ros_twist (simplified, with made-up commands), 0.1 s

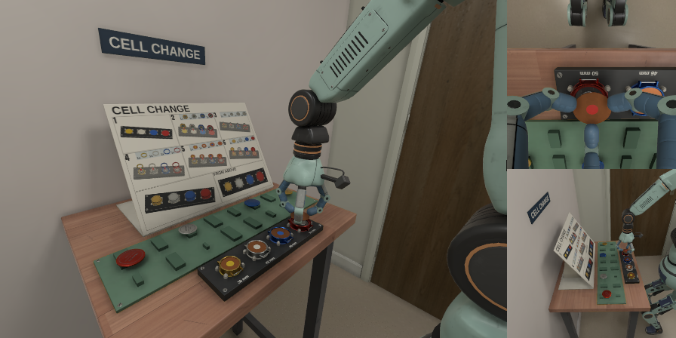R 296 -36 900, 1 1 -100, 50 86 1, 38, tips 0 -27 132, 25 14 132, -21 12 133. Base. Camera 27 396 1179, 67 -67 -31, -70 -71 3

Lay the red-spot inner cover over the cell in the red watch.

twist: {linear: {x: -0.007, y: 0.001, z: -0.004}, angular: {x: -0.03, y: -0.03, z: 0.00}}
gripper: {position: 0.023}
thumb: {thumb_x: 0.000, thumb_y: 0.000, thumb_z: 0.000}
index: {index_x: 0.000, index_y: 0.000, index_z: 0.000}
middle: {middle_x: 0.000, middle_y: 0.000, middle_z: 0.000}
cmd_vel: {linear: {x: 0.000, y: 0.000}, angular: {z: 0.00}}
